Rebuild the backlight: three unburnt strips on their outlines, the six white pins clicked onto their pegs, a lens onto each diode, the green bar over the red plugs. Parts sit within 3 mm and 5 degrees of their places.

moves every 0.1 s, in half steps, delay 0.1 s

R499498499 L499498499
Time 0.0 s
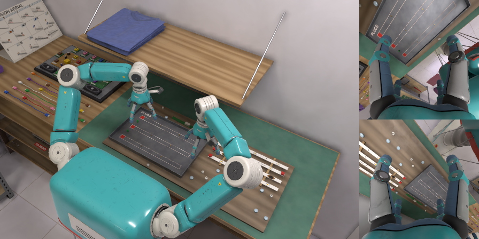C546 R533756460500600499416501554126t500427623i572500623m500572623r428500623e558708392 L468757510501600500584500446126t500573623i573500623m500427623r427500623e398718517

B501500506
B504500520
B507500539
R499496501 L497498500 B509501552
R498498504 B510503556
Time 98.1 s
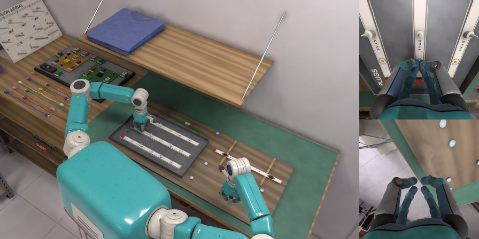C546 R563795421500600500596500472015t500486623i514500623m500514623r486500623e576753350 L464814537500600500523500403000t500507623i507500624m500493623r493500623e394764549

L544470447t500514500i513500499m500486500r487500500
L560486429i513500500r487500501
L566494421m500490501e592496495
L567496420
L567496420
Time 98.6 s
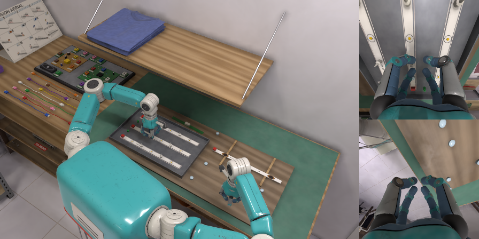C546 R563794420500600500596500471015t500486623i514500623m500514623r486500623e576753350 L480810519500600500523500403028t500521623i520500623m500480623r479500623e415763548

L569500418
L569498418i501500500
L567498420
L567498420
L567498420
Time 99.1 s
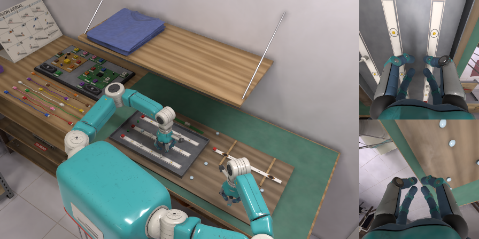C546 R563795420500600500596500471015t500486623i514500623m500514623r486500623e576753350 L498810498500600500523500403029t500521623i521500623m500479623r479500623e440763539

L567498420
L566498418
L566498418
L566498421
L560498429
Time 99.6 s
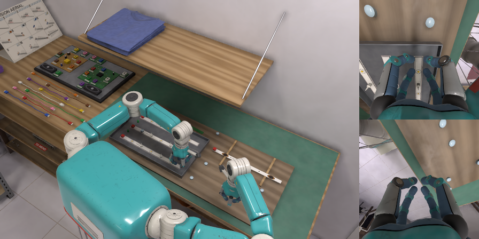C546 R563795420500600500596500471015t500486623i514500623m500514623r486500623e576753350 L517810476500600500523500403029t500521623i521500623m500479623r479500623e462762521

L550498439
L535498456
L523498472
L510498488
hold
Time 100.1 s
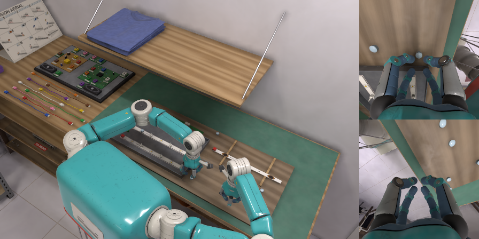C546 R563795420500600500596500472015t500486623i514500623m500514623r486500623e576753350 L526810466500600500523500403029t500521623i521500623m500479623r479500623e469762510

hold
hold
hold
L501512499
L504526499
L503532497
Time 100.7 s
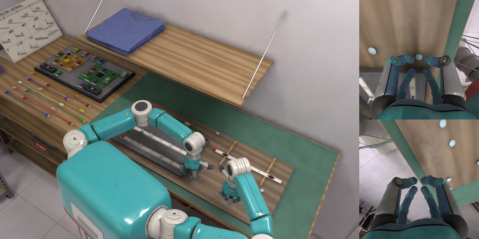C546 R563795420500600500596500471015t500486623i514500623m500514623r486500623e576753350 L526813466500600499523499403029t500521623i521500623m500479623r479500623e470763510

L500530497t500496500i496500500m500505500r505500500
L499522499i495500500r506500500
L499514499t500496500i495500500m500505500
L499506499t500496501i495500500m500506500r506500500
L499502499t500499500i498500499m500502499r503500499
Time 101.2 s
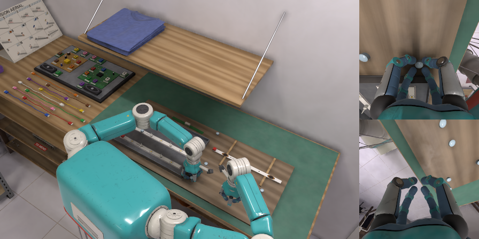C546 R563795420500600500596500471015t500486623i514500623m500514623r486500623e576753350 L527819466500600500523500403019t500516623i516500623m500484624r484500624e470766510

Lt500496498i493500497m500508497r508500497
Lt500492496i488500494m500512494r513500494
Lt500490496i486500494m500514494r514500493
Li487500494m500512494
Lt500492496
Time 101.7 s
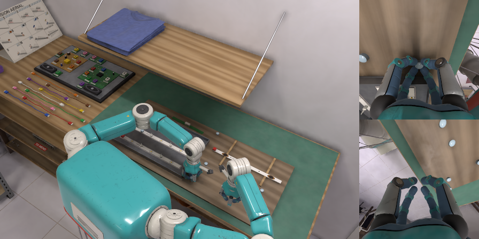C546 R563795420500600500596500471015t500486623i514500623m500514623r486500623e576753350 L527819466500600500523500403012t500514623i514500623m500488622r488500622e470767510

hold
hold
L500486500
L496472501
L486458508
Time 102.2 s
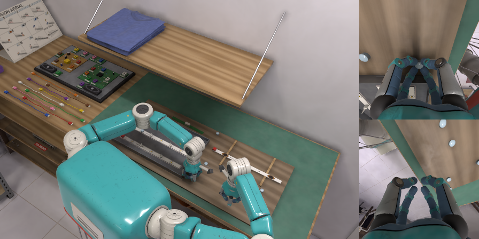C546 R563795420500600500596500471015t500486623i514500623m500514623r486500623e576753350 L526817466500600500523500403012t500514623i514500623m500488622r488500622e470765510

L473454518
L450464537
L428480552
L416492560
L415496559
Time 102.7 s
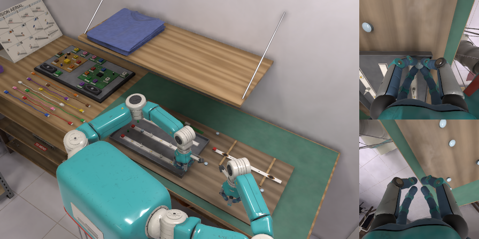C546 R563795420500600500596500472015t500486623i514500623m500514623r486500623e576753350 L512810477501600500523500403012t500514623i514500623m500488622r488500622e458762525

L416498557
L418498559
L416498560
L416496560
L418496559
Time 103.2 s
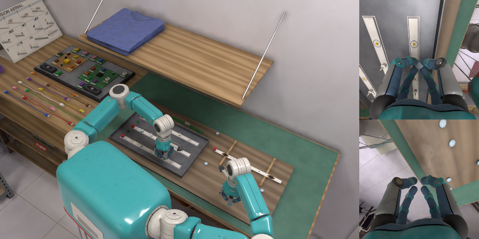C546 R563795420500600500596500471015t500486623i514500623m500514623r486500623e576753350 L489810493501600500523500403012t500514623i514500623m500488622r488500622e436763541

L418498559
L416498560
L415498559
L415496559
L419496557e384486506
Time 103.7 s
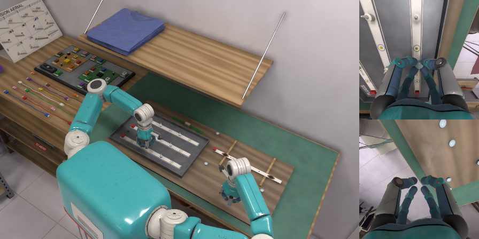C546 R563795420500600500596500471015t500486623i514500623m500514623r486500623e576753350 L467810509500600500523500403012t500514623i514500623m500488622r488500622e408763549

L427498553i486501493m501511494r512501494e393486497
L437498544
L455498531
L473496521
L487498510
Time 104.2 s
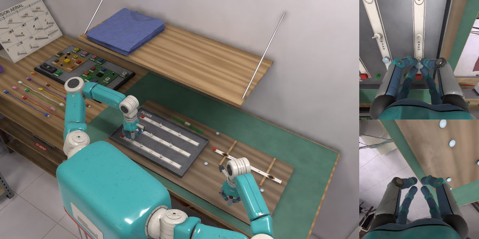C546 R563794420500600500596500471015t500486623i514500623m500514623r486500623e576753350 L452810519500600500523500403012t500514623i513500622m500488622r488500623e386760547

hold
hold
hold
hold
L497514500
L497532500
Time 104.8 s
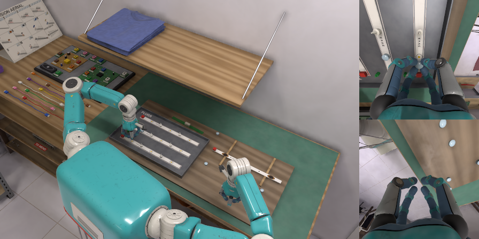C546 R563795420500600500596500471015t500486623i514500623m500514623r486500623e576753350 L452811520500600500523500403012t500514623i513500622m500488622r488500623e385761547

L497534500
L499524499t500494497i490501495m501509496r509501496
L499514499t500498499i496500499m500503499r503500499
L500508500t500501500i501500500m500499500r499500500
Lt500502500i502500500m500498500r498500500
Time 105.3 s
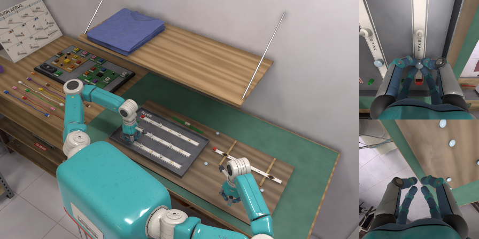C546 R563795420500600500596500471015t500486623i514500623m500514623r486500623e576753350 L452818520500600500523500403014t500515623i514500623m500487623r487500623e385764548

Lt500503500i502500500m500498500r498500500
Lt500502500i502500500
L499494499t500501500
L499486499m500498500r497500500
L499480499t500496500i496500500m500504500r504500500
L500482500r505500500
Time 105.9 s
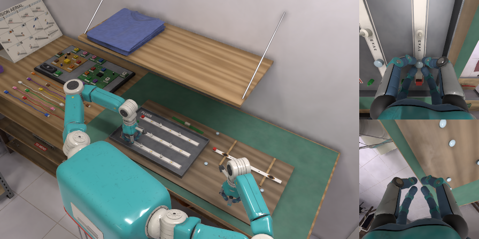C546 R563795420500600500596500471015t500486623i514500623m500514623r486500623e576753350 L452816520500600500522500403019t500517623i517500623m500485623r484500623e385763547

L500488500t500496500i495500500
L499496499t500495500i495500500m500505500r506500500
L499500499i495500500m500505500r505500500
L499502499t500495500i495500500m500505500r506500500
L500502500t500495500i495500500m500506500r506500499
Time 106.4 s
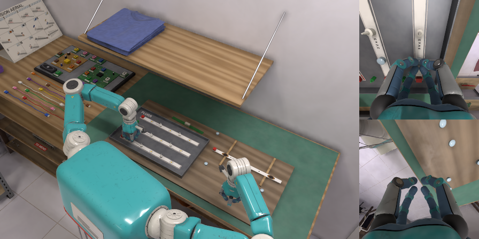C546 R563795420500600500596500471015t500486623i514500623m500514623r486500623e576753350 L452815520500600500523500403005t500510623i510500623m500491623r492500624e385763547

L499506499t500495500i494500500m500506500
L499510499t500495500i499500500m500505499r503500499
L499516499t500497498i495500497m500506496r507500496
L499520499t500494496i490500494m500511493r512500494
L499522499r512500493
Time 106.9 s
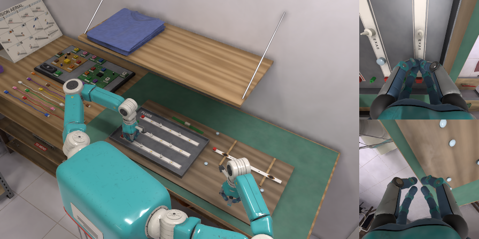C546 R563794420500600500596500471015t500486623i514500623m500514623r486500623e576753350 L452816520500600501523501403002t500507624i509500624m500492625r492500625e385763547

hold
R500498503
L499522499
hold
hold
R507508502t500493500i507500500m500507500r493500500 L499510499t500495497
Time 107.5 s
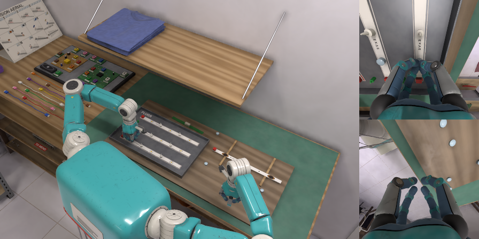C546 R563795420500600500596500471015t500486623i514500623m500514623r486500623e576753350 L452816520501600501523501403001t500507623i509500624m500492624r492500624e385763547

R518522499 L497496500r512500494
R534534495 L490476507t500500498i495500496m500505496r506500496
R550540491 L478458515t500508500i506500499m500494499r494500499
R574540485 L455460534t500513501i513500500m500486500r487500500
R594538483 L437472549t500512501i513500501m500486500r487500500
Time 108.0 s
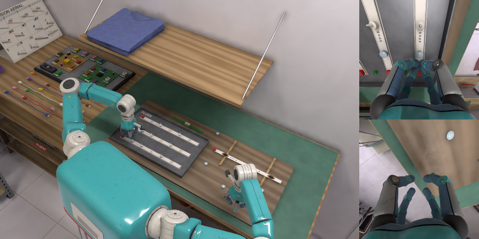C546 R574804419499600500596500471029t500479623i521500623m500521623r479500623e575755347 L447810524500600500522500403011t500513623i512500622m500489623r489500623e378759545

R602530483 L434462549t500508500
R605522483 L445442541m500495500
R598514484 L467436526i502500500
R584508487 L486444511
R560504490 L496462504
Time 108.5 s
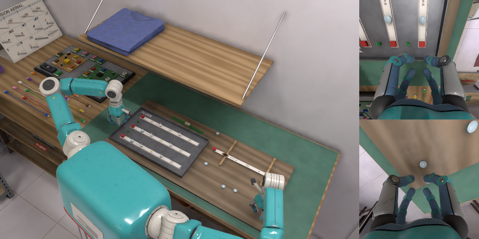C546 R600810415499600500596501472029t500479623i521500623m500521623r479500623e576758347 L435797533500600500522500403029t500521623i521500623m500479623r479500623e364752537

R537500492 L499476501
R516498496 L499488499
hold
R500498500
hold
hold
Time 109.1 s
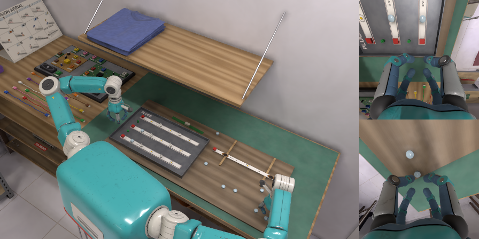C546 R605810414500600500596500472029t500479623i521500623m500521623r479500623e576759348 L435794533500600500523500403029t500521623i521500623m500479623r479500623e364752537

R493516501
R487534501
R490538501
R497532500t500505500i495500500m500495500r505500500
R499522499
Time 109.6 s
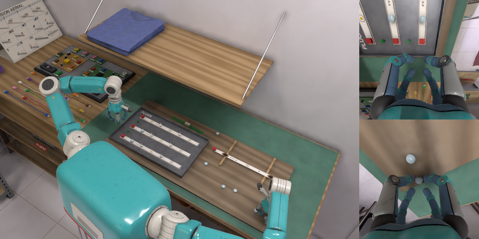C546 R604818415500600500596500472028t500480623i521500623m500521623r479500623e577761348 L435794533500600500522500403029t500521623i521500623m500479623r479500623e364752537

R499514499t500506500i494500500m500495500r506500500
R499508499t500505500i494500500m500494500r506500500
Rt500504498i494500497m500494497r506500497
Rt500507497i489500495m500489495r511500495
Rt500509495i487500493m500487493r513500493
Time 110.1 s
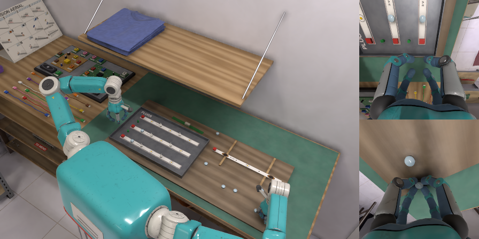C546 R604820415500600500596500472013t500487622i513500622m500514622r487500622e577762348 L435794533500600500522500403029t500521623i521500623m500479623r479500623e364752537

hold
hold
R500484500
R496470501
R484456510
R465452522e501484510
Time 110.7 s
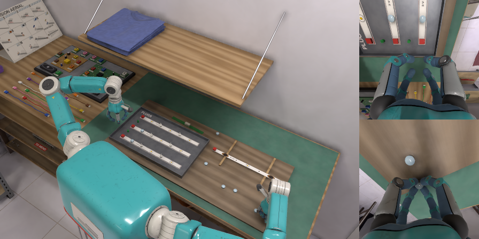C546 R603816415500600500596500471012t500487622i513500622m500513622r487500622e576760348 L435794533500600500523500403029t500521623i521500623m500479623r479500623e364752537

R442466541 Le497494497
R421482556
R411494563
R408498566
R408498566
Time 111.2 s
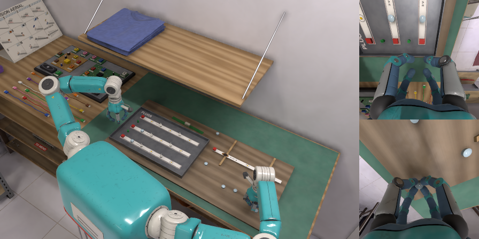C546 R585811428500600500596500472012t500488622i513500622m500513622r487500622e580762357 L435794533500600500523500403029t500521623i521500623m500479623r479500623e364751537

R408498566
R406498564
R406498564
R409498564
R409498564e499508600
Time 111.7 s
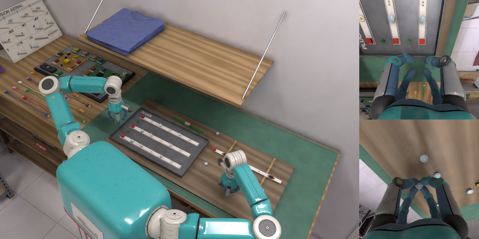C546 R560811445500600500596500472012t500488622i513500622m500513622r487500622e584767380 L435794533500600500523500403029t500521623i521500623m500479623r479500623e364751537

R408498563
R408496563
R408498563
R408498566
R409496564
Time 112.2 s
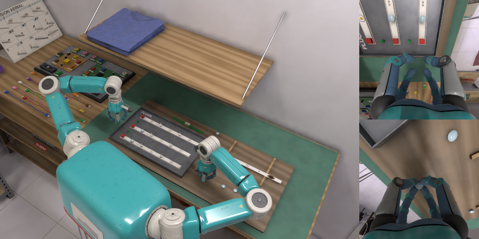C546 R536811463500600500596500472012t500488622i513500622m500513622r487500622e579769409 L435794533500600500523500403029t500521623i521500623m500479623r479500623e364751537

R408496563
R408498563
R409498561
R418498556
R429498548
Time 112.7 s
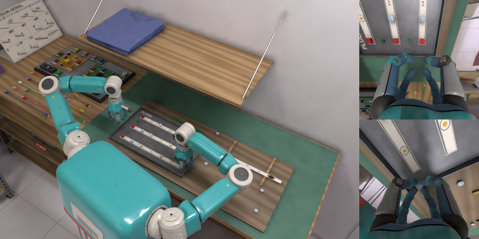C546 R512811480500600500596500472012t500488622i513500622m500513622r487500622e563768434 L435794533500600500523500403029t500521623i521500623m500479623r479500623e364751537

R450498534
R470496520
R487496510
hold
R499498499
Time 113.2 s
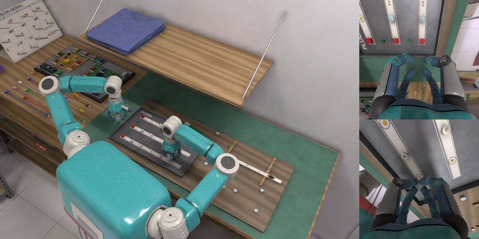C546 R502811487500600500596500472012t500488622i513500622m500513622r487500622e557767440 L435794533500600500522500403029t500521623i521500623m500479623r479500623e364751537

hold
hold
hold
R500512497
R500528497
R500530497
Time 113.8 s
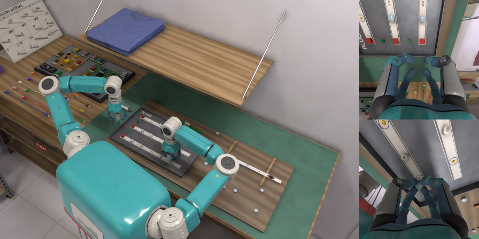C546 R502814486500600500596500471012t500488622i513500622m500513622r487500622e557769439 L435794533500600500523500403029t500521623i521500623m500479623r479500623e364751537

R499522499t500506497i491499496m500491496r509499496
R499514499t500502499i497500499m500497499r503500499
R499508499t500499500i501500500m500501500r499500500
Rt500498500i502500500m500502500r498500500
R499500499t500498500i502500500m500502500r498500500
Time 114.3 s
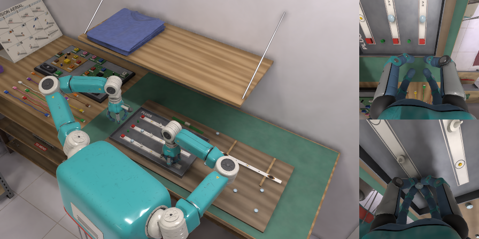C546 R502818486500600500596500472016t500486623i514500623m500515623r486500623e557772439 L435794533500600500523500403029t500521623i521500623m500479623r479500623e364751537

R499496499
R499494499
R499486499t500499500i501500500m500501500r499500500
R500480500t500503500i497500500m500497500r503500500
R500482500i496500500m500496500r504500500
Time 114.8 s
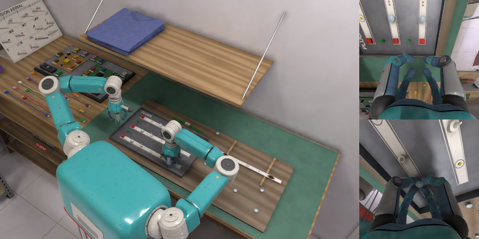C546 R502816486500600500596500472018t500485623i515500623m500516623r485500623e557770439 L435794533500600500523500403029t500521623i521500623m500479623r479500623e364751537

R499488499t500504500
R499496499t500504500i495500500m500496500r505500500
R499500499i495500500m500496500r504500500
R499502499t500504500i495500500m500496500r505500500
R499502499t500504501i495500500m500495500r505500500
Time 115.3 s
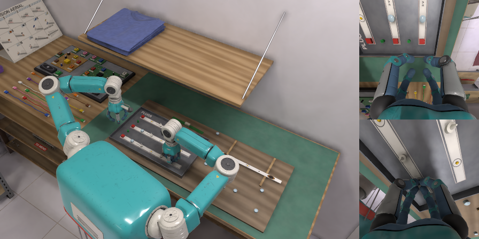C546 R502816486500600500596500472006t500491623i509500623m500510623r491500623e557770439 L435794533500600500523500403029t500521623i521500623m500479623r479500623e364751537

R500506500t500504501i495500500m500495500r505500500
R500510500t500505500i494500500m500495500r506500500
R499516499t500503498i496500498m500496498r504500498
R499520499t500506496i491500494m500492495r509500494
R499522499i489500493m500490494r511500493
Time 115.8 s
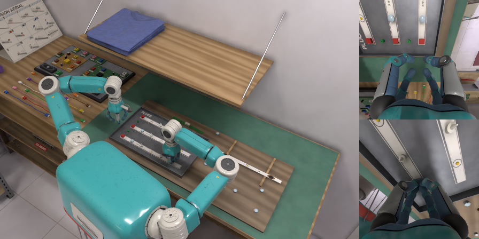C546 R502816486500600501596500472002t500493624i508500624m500509624r491500624e557770439 L435794533500600500523500403029t500521623i521500623m500479623r479500623e364750537

R499522499t500506496i489500494r511500494
Rm500490495
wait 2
R499508499
R502494496t500504498r511500495
R516476488t500500499i495500496m500496497r505500497
R533462474t500491500i506500498m500507499r494500499
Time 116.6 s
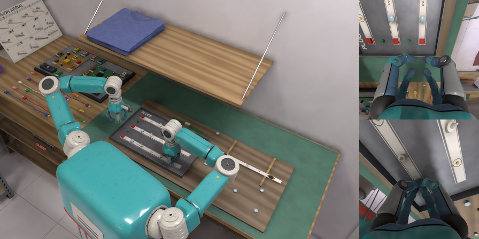C546 R504815485500600500596500472000t500493623i507500623m500507623r493500623e558770438 L435794533500600500522500403029t500521623i521500623m500479623r479500623e364751537

R561468456t500486501i513500500m500513501r487500500
R581486443t500487501i513500501m500513501r487500500
R591496436i510500501
R592498434
R591496436
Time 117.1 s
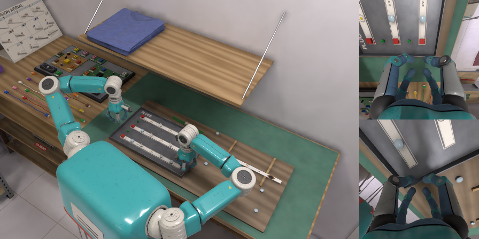C546 R524811471500600501596500472028t500479623i520500623m500520623r480500623e574769419 L435794533500600500523500403029t500521623i521500623m500479623r479500623e364751537

R591498436
R591498436
R591498436
R592498437
R594498436
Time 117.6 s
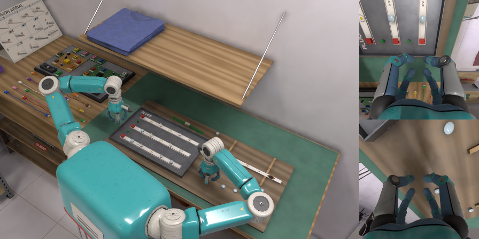C546 R549811454500600500596500472029t500479623i521500623m500521623r479500623e583768391 L435794533500600500523500403029t500521623i521500623m500479623r479500623e364751537

R592496434
R591498436
R591498436
R592498434
R591496436
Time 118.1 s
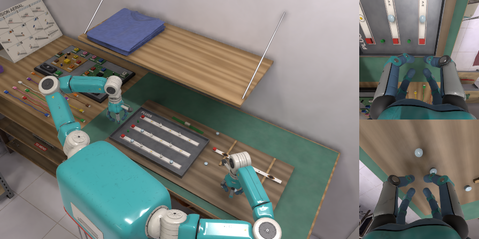C546 R574811437500600500596500472029t500479623i521500623m500521623r479500623e583765366 L435794533500600500523500403029t500521623i521500623m500479623r479500623e364751537

R589498437
R581498443
R569498451
R549498464
R532498478
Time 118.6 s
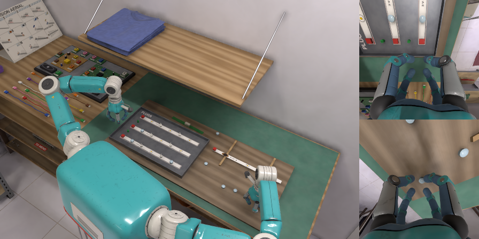C546 R594811424499600500596501472029t500479623i521500623m500521623r479500623e579761353 L435794533500600500523500403029t500521623i521500623m500479623r479500623e364751537

R514498489
R504496496
hold
hold
hold
R494514503e500496503
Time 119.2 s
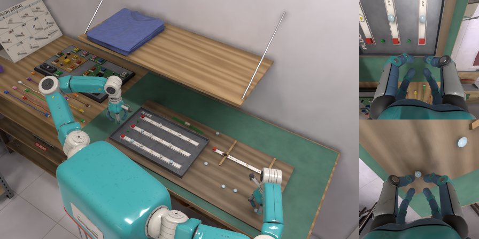C546 R596811422500600500596500472029t500479623i521500623m500521623r479500623e578761352 L435794533500600500523500403029t500521623i521500623m500479623r479500623e364751537

R491528505e500500500
R493532504e501510499
R497530500t500505500i496500500m500495500r504500500
R499522499t500506500i495500500r505500500
R499514499t500506500i495500500m500494500
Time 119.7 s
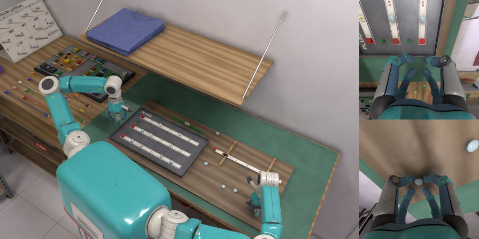C546 R595819423500600500596500472023t500482624i519500623m500519624r481500623e579763352 L435794533500600500523500403029t500521623i521500623m500479623r479500623e364751537

R499508499t500505500i495500500m500494500r505500500
R499504499t500502499i498500499m500498499r502500499
Rt500505497i493500497m500493496r507500497
Rt500508496i489500495m500488494r511500495
Rt500509496i487500494m500487494r512500494
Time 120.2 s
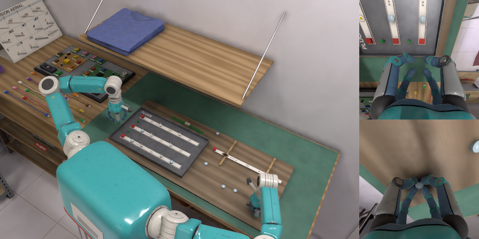C546 R595820423500600500596500472013t500487622i514500622m500513622r487500622e579763352 L435794533500600500523500403029t500521623i521500623m500479623r479500623e364751537

Rr510500495
hold
Ri489500495
R500496500
R500484500
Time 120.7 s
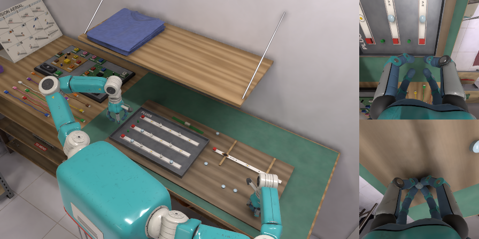C546 R595820423500600500596500472012t500487623i513500622m500513622r488500621e579763353 L435794533500600500523500403029t500521623i521500623m500479623r479500623e364751537

R496470501
R486458508
R468454519
R435466542
R405482563
